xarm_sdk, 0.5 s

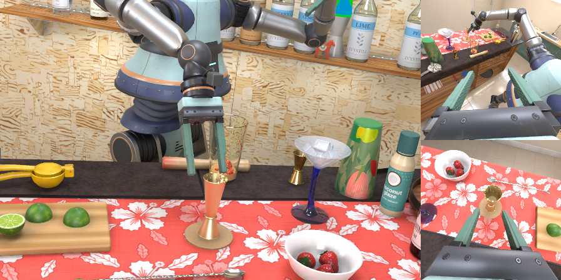R 559 -585 122, 49 -35 -80, -58 -82 0, 52. L 352 83 353, -5 -89 -45, -94 -11 32, 80. Camera 1097 -1381 576, -52 77 -38, 80 59 10
right.set_servo_cartesian([559.0, -585.3, 122.1, 180.0, -37.2, -35.3])
right.set_gripper_position(553)
left.set_servo_cartesian([352.2, 83.0, 353.0, 144.7, -56.7, -52.8])
left.set_gripper_position(850)

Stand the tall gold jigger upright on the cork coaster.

right.set_servo_cartesian([537.0, -570.4, 170.3, 179.7, -37.0, -35.2])
left.set_servo_cartesian([352.3, 83.0, 353.0, 144.8, -56.7, -52.8])
